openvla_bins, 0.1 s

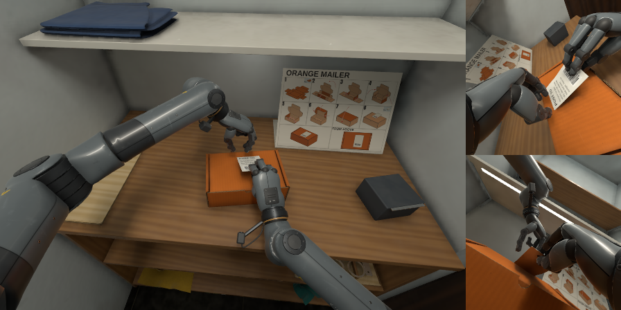R 61 41 609, -14 -39 91, -6 -91 -40, 0, tips 17 39 123, 24 52 125, 6 51 124, -13 42 57. L 22 -24 672, 1 70 72, -99 12 -11, 25, tips 16 -26 123, 25 -68 125, 6 -67 125, -13 -40 67. Base. Head 0 46. Camera 596, 0 -70 -72

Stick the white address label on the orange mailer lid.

128 133 130 128 128 128 0 128 128 128 128 128 128 128 128 128 128 128 128 135 134 131 128 127 128 66 128 128 128 128 128 128 128 128 128 128 128 128 128 128 128 128 128
